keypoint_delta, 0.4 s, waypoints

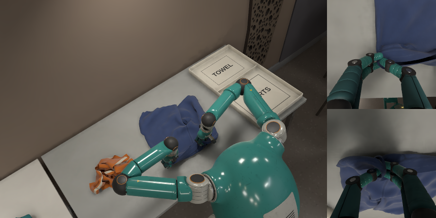R 113 1515 999, -9 99 11, -81 -1 -58, 0, tips 0 -6 142, 12 8 145, -12 8 145. L -72 1518 870, -7 99 13, 82 -2 57, 0, tips 0 3 142, 12 -5 145, -12 -7 145. Base. Camera 2367, -6 77 63, 100 7 0

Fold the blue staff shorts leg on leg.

R501502499510499511486499494t500488503i500508501m500508502 L501500499498500502498500502t500481488i500516492m500516492 B500500500
